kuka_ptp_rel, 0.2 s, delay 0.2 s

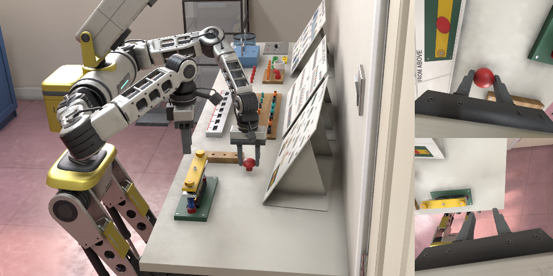R joints 116 65 -90 111 -70 108 39, 370 -290 290, 0 0 -100, 17 -98 0, 39. L joints 100 17 -121 84 -76 63 153, 479 74 45, 0 0 -100, -100 -2 0, 42. Torso joints 384. Base. Camera 709 -1606 986, -19 87 -45, 98 19 -5

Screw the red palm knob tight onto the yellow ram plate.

L: PTP_REL {A1 3.64, A2 -2.69, A3 2.60, A4 4.08, A5 1.89, A6 1.99, A7 0.20}
L: GRIP(32.5)
